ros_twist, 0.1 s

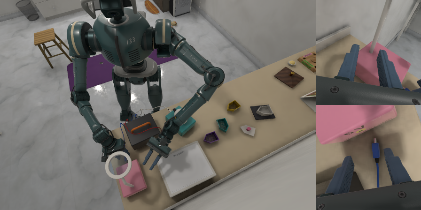R 551 -11 57, 24 33 -91, 26 -93 -27, 49. L 616 147 174, 80 -52 -30, -54 -84 0, 30. Base. Camera 752 242 962, -51 -7 -86, -4 100 -6

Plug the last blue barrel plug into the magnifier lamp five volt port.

right_twist: {linear: {x: 0.019, y: -0.002, z: -0.087}, angular: {x: 0.02, y: 0.16, z: 0.00}}
right_gripper: {position: 0.031}
left_twist: {linear: {x: 0.000, y: 0.000, z: 0.000}, angular: {x: 0.00, y: 0.00, z: 0.00}}
left_gripper: {position: 0.030}
cmd_vel: {linear: {x: 0.000, y: 0.000}, angular: {z: 0.00}}
